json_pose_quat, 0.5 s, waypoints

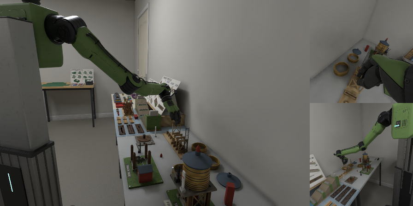R 359 -619 151, 6 -22 -97, -87 -49 6, 0, tips 15 40 124, 24 55 125, 6 55 125, -10 38 59. Base. Camera -612 -696 524, 94 21 -26, 23 -97 3
{"arm": {"position": [0.359, -0.619, 0.151], "rotation": [0.081, 0.859, -0.499, 0.081], "gripper": 0.000, "thumb": [0.015, 0.040, 0.124], "index": [0.024, 0.055, 0.125], "middle": [0.006, 0.055, 0.125], "ring": [-0.010, 0.038, 0.059]}, "base": [0.000, 0.000, 0.000]}

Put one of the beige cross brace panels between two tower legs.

{"arm": {"position": [0.358, -0.619, 0.167], "rotation": [0.077, 0.859, -0.499, 0.082], "thumb": [0.016, 0.050, 0.121], "index": [0.023, 0.051, 0.124], "middle": [0.006, 0.050, 0.123]}}
